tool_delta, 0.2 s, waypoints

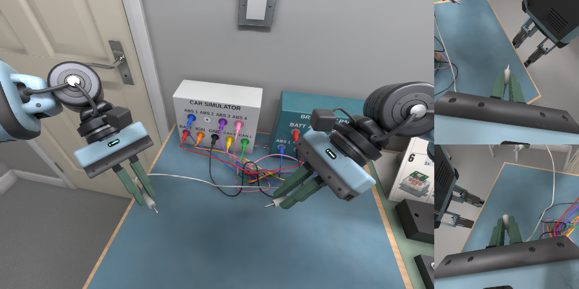R 118 325 186, -62 75 -22, -34 -1 94, 11. L -131 334 197, 45 75 -49, -75 1 -67, 11. Base. Head 0 46. Camera 515, 0 72 70, 100 0 0

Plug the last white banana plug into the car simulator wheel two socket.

R482510461476500529489 L507464468526500471490 B500500500
